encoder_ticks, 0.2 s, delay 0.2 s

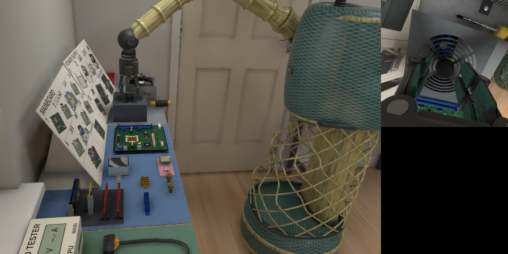R joints 120 -1 23 70 -24 -55 113, 909 -26 111, -1 0 -100, -100 -8 1, 50. Torso joints 578. Base. Camera 808 1332 638, -12 -88 -45, -99 10 7
3411,2038,2309,2841,1776,1423,3329,50,578,0,0,2048

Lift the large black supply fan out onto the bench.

3517,2108,2310,3008,1739,1604,3341,38,577,0,0,2048
